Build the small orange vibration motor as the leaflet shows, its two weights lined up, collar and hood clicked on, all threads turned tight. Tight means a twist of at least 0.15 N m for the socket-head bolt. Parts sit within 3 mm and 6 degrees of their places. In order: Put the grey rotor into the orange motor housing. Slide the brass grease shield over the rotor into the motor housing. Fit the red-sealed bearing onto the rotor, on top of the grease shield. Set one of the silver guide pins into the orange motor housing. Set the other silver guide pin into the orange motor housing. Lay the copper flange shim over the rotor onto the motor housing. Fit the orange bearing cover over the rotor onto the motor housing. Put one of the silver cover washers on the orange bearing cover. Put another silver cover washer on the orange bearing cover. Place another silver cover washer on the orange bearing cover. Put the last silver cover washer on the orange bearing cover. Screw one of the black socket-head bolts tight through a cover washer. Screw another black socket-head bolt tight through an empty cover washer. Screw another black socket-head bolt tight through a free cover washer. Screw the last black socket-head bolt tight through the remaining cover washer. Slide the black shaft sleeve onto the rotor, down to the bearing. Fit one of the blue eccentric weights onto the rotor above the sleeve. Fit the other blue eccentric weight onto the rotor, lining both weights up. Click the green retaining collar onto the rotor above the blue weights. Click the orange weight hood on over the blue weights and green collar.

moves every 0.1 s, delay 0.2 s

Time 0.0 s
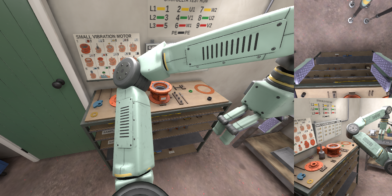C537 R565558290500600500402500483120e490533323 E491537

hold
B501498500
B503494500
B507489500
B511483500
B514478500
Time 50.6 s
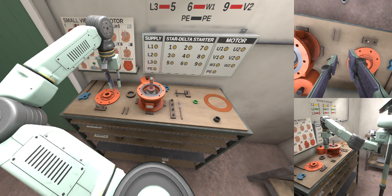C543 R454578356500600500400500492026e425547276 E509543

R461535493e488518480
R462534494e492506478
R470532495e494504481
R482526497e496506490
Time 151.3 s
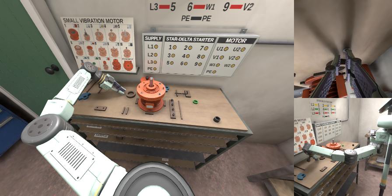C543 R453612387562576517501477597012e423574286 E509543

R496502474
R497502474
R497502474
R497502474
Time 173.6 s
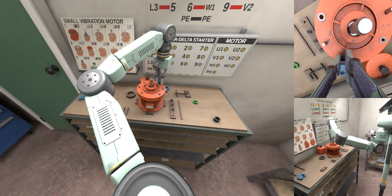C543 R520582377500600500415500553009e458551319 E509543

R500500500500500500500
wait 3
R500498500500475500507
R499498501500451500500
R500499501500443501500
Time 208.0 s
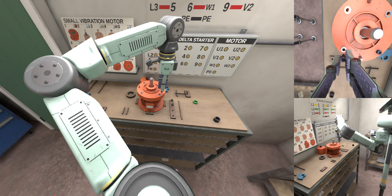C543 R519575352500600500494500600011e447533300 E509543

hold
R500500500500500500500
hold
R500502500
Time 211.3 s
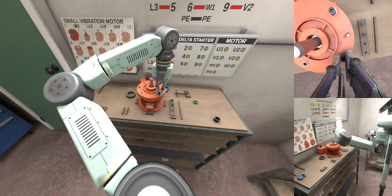C543 R517582353500600500587500451010e444547307 E509543

R500498501500553500500e501498500
R500498501501554500500e501496499
R501498501501554500500e501499501
R501498501500552500500e501498500
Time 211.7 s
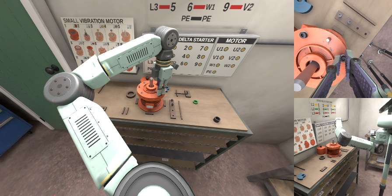C543 R517582353500600499525499403010e444547307 E509543

R501498501500553500500e501500501
R500498501500553500500e500500500
R500498500500552500500e500501501
R500498500501553500500e500498499
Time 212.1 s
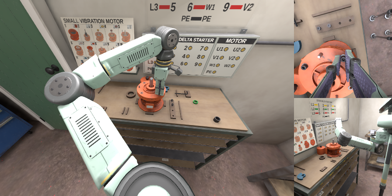C543 R518582353500600499449499414010e445547307 E509543

R500498500501553500500e501499500
R500498500500553500500e501497499
R500498500500554500500e500496498
R500498500500553500500e500498499
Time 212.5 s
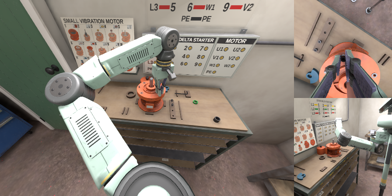C543 R518582353500600500403500476010e445547307 E509543

R500498500500553500500
R500498500500550500500e500509505
R500498500500532500500
hold
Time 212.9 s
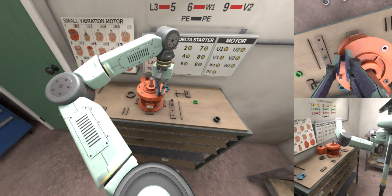C543 R518582352500600500414500552010e445550309 E509543

Re499498498
R500498501500500499500
hold
hold
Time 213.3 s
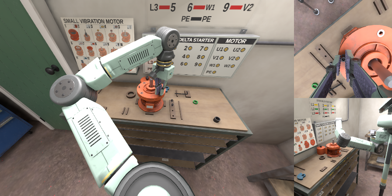C543 R518582352500600500426500567010e445550309 E509543

R500500500500500500500
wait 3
R500498500501476500506
R500498501501452500500
R500499501501443501500
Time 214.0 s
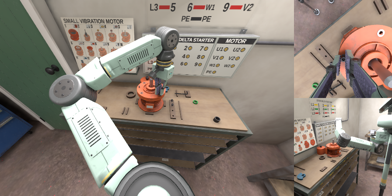C543 R518582352500600499423501564010e445548308 E509543

R500500501501443501500e502473486
R500500500501442500500e501480488
R500499500501442499500e500491494
R500500501501443499500e499502501
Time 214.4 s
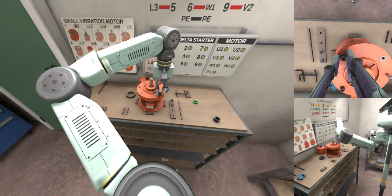C543 R518582353499600501401499485016e445539303 E509543

R499500501501443500500e500500500
R500500500501442500500e500499499
R500500500502443500500e500500500
R499500500502442499500e499500499
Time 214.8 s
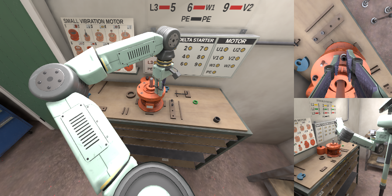C543 R518582353499600501447500415016e445538302 E509543

R499500500502442499500e499502500
R499500499501443499500e500502501
R500501499501443499500e500499499
R500500500502443499500e500500500
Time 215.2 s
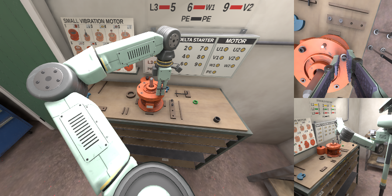C543 R517581353498600502530503405016e445538303 E509543

R500500499502443499500e500497498
R500500499502443499500e500499499
R499500499502442499500e499503502
R500500500502443498500e499500500
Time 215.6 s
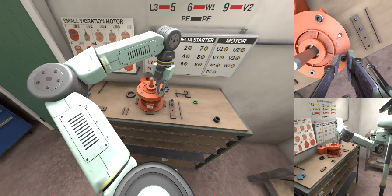C543 R517582353498600503592503461016e445538302 E509543

R500500500502443498500e500501500
R500500499502442499500e501498499
R501500499503441499500e501500501
R501500499503443498500e500500500
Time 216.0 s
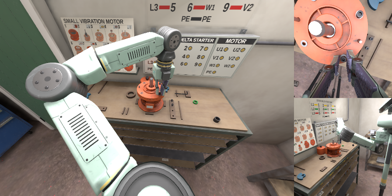C543 R517581352497600503590501544016e445538302 E509543

R501501500503443498500e500499499
R500500500502442498500e502491495
R500500500502445498500e501496498
R500500500502467499500
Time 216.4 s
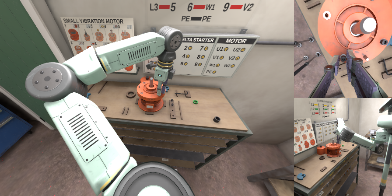C543 R518582352496600505525497597016e446536301 E509543

R501500500501489499500
hold
hold
hold
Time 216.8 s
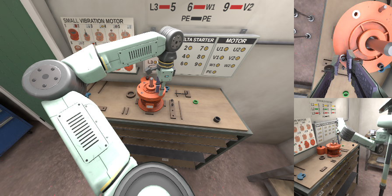C543 R518581352496600505484495599016e445536301 E509543

R500501500500504500492
R500501500499522501500e498512508
R499500500498542502500
R499500500498552503500
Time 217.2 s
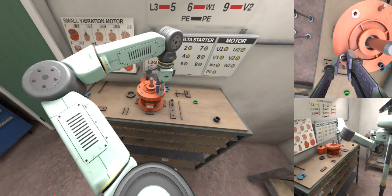C543 R518582352496600505498495600016e445538302 E509543

R499500500498553503500
R500500500498555503500e501512508
R499500500497554503500e501506504
R499500500498553503500e501500500
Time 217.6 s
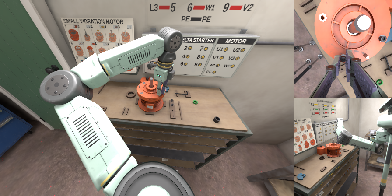C543 R518582352496600505570499571011e444546306 E509543

R499500501498554503497e500500500
R500500501498553503500e500498500
R500500501498553503500e501499500
R500500501498554503500e501503502
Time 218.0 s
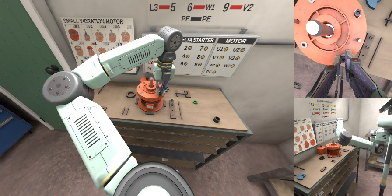C543 R517582352496600505600504499009e445546307 E509543

R500500501497555503500e501500501
R500500501498553503500e501500501
R500500501498553503500e500499500
R500500501498554503500e500500501
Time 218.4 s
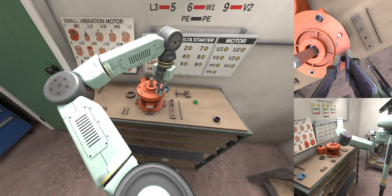C543 R518582353496600505569506428009e445546307 E509543

R500500501498553503500e500498499
R501500500498555503500e501499500
R501500500498553503500e500498499
R501500500497554503500e501504503
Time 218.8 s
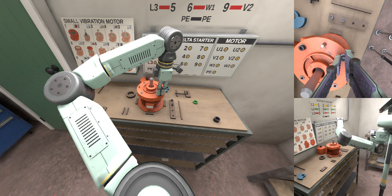C543 R518582353496600505495505400009e445546307 E509543

R500500500497554503500e501500501
R500500500498554503500e500501501
R500500500498553502500e500497498
R500500500497554503500e500500500
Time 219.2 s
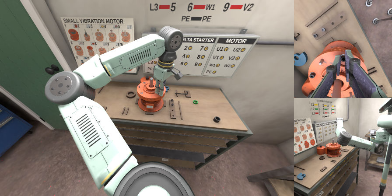C543 R518582353496600505424500435009e445547308 E509543

R500500500498553503500e501497499
R500500500498554503500e500500501
R500500500498554503500e500497499
R500500500498554503500e500501501
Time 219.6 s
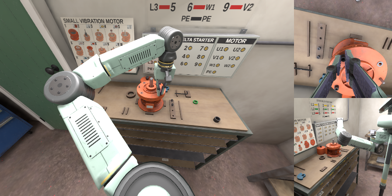C543 R518582353496600505401496510009e445547307 E509543

R500500500498550503500
R500500500499531502500
R500500500499512501500
hold
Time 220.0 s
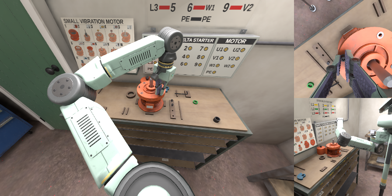C543 R518582352496600505428494569009e445549309 E509543

hold
R500500500502476499507
R500500500503452498500
R500500501503443497500e500476487
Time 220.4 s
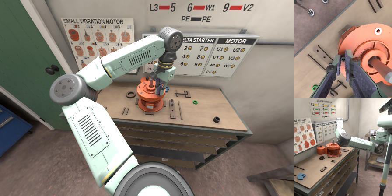C543 R518582352496600505421494561009e445548308 E509543

R501501501503443497500
R500500500503442497500
R500500500503442497500e501491495
R500500501503443497500e500500500
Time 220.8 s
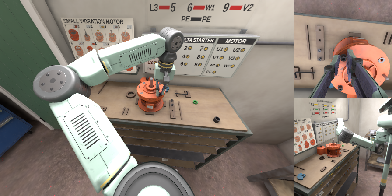C543 R518582352495600505402497478016e445538303 E509543

R500500501503444497500e500500500
R499500500503442497500e500502501
R499500500504442497500e500499499
R499500500504443497500e499502500
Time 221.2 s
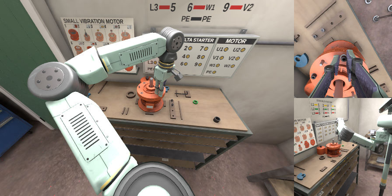C543 R518582353495600506453503412016e446538303 E509543

R500500500504442497500e500501500
R500500500503443496500e500501500
R500500500504442496500e499502501
R499500500504443496500e499499499
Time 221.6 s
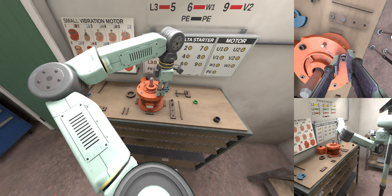C543 R518582353494600506537508407016e446538303 E509543

R499500499504443496500e500498499
R499500499504443496500e500497498
R500500499504443496500e500501501
R500500500503443496500e501500500
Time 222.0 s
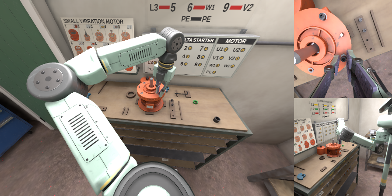C543 R517582352494600507595508469016e445538302 E509543

R500500500504442496500e501501501
R500500500504442496500e500501501
R501500499504442496500e500500501
R501501499504443496500e501498499
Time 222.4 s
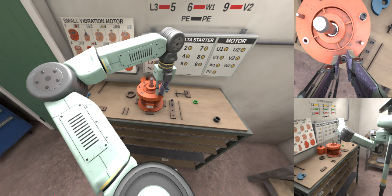C543 R517582352494599508586502551016e445538302 E509543

R501500499504443496500e501498499
R500500500505443495500
R500500500505447496500e500496498
R500500500502466498500e500505504
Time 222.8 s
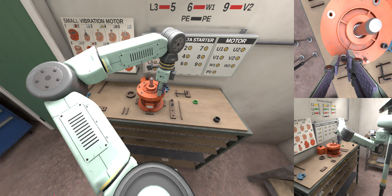C543 R518582352493599508517493598016e446536301 E509543

hold
R500500500500498500500
hold
R500500500
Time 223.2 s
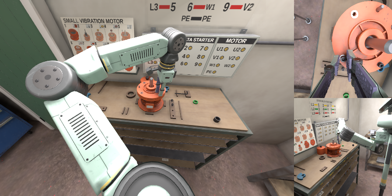C543 R518582352492599508487491599016e446537302 E509543

R500501500500504500492
R500500500498522502500
R499500500497542504500
R499500500496552504500
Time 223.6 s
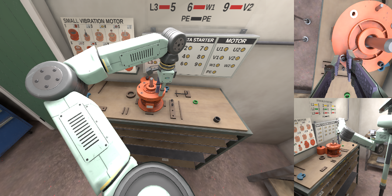C543 R518582352492599508501492600012e446538303 E509543

R499500500496553504500e499522512
R499500500496554505500e499513507
R500500501496553505497e500503502
R500500501496554505500e500503502
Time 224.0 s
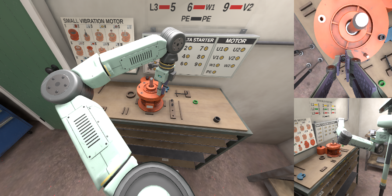C543 R518582352493599508571499570010e445545307 E509543

R500501501496553505500e499499499
R499501501496554505500e500498499
R500501501496554505500e500497498
R500501501496553505500
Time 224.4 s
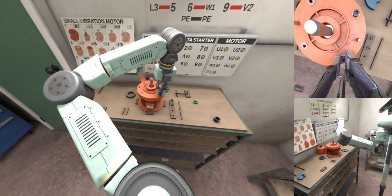C543 R518582352493599508600507496009e445546307 E509543

R500501501497553505500e500499500
R500501501497553505500e500499500
R500501501496553505500e501498500
R500501501496553505500e501499500
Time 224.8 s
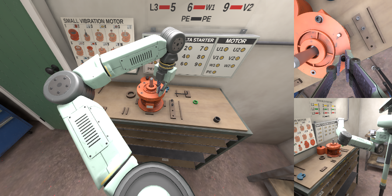C543 R518582353493599509566511425009e445546307 E509543

R500501501496554505500e501502502
R500501501496554505500e501499500
R500501500497553505500e501498500
R500501500497554505500e500496498
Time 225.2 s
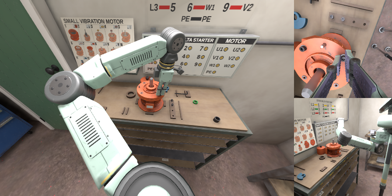C543 R518582353493599508492507401009e445546307 E509543

R500501500496554505500
R501501500496554506500e502497500
R500501500496554505500e501499500
R500501500496553505500e500499500
